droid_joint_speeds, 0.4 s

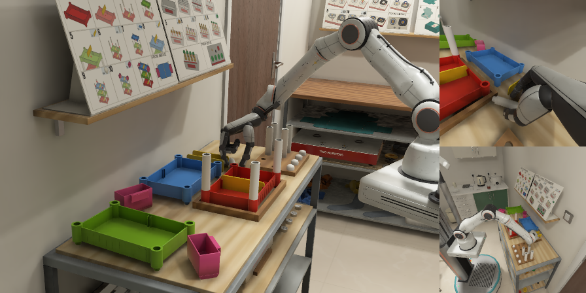R joints 0 47 88 49 62 -104, 667 204 44, -27 35 -90, 66 75 9, 19, tips 21 38 177, 22 95 178, 9 62 106, -14 57 94, -31 55 85. Torso joints 520. Base. Camera -497 1471 667, 66 -68 -31, -71 -71 3

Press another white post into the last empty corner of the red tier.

[0.00, 0.03, -0.01, 0.02, -0.01, -0.02, 0.86, 0.000, 0.000, 0.000, 0.000, 0.000, 0.000, 0.000, 0.000, 0.000, 0.000, 0.000, 0.000, 0.000, 0.000, 0.000, 0.000, 0.000, 0.000, 0.000]
